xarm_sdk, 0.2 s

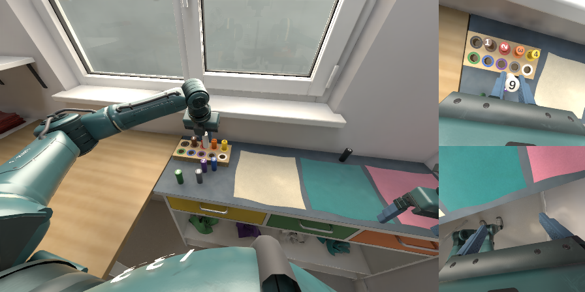R 400 -413 878, 0 0 -100, 0 -100 0, 110. L 545 191 930, 33 3 -94, 9 -100 0, 25. Base. Head 15 42. Camera 110 22 1301, 72 19 -67, 26 -97 0
right.set_servo_cartesian([399.6, -413.0, 878.2, 179.9, 0.0, 0.0])
right.set_gripper_position(850)
left.set_servo_cartesian([544.8, 191.2, 930.2, 180.0, -19.1, 5.0])
left.set_gripper_position(190)
base.move(0.0, 0.0, 0.0)
head.move(15.0, 41.9)

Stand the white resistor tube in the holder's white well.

right.set_servo_cartesian([399.4, -413.1, 877.9, 180.0, 0.0, 0.0])
left.set_servo_cartesian([564.6, 153.5, 925.8, 179.9, -19.4, 5.0])
left.set_gripper_position(155)
